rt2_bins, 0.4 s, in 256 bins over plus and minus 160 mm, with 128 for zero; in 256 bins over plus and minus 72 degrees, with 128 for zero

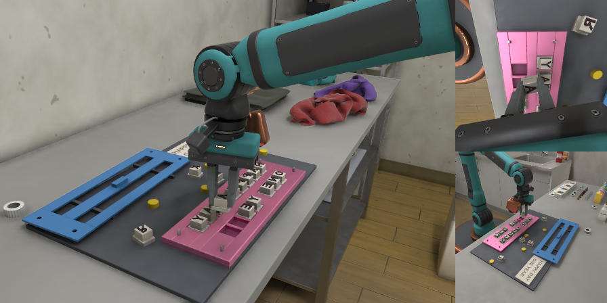R 525 52 76, 1 1 -100, 90 43 1, 22. Camera 117 527 437, 59 -70 -40, -75 -66 4

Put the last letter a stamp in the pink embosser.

0 121 119 122 128 129 119 255
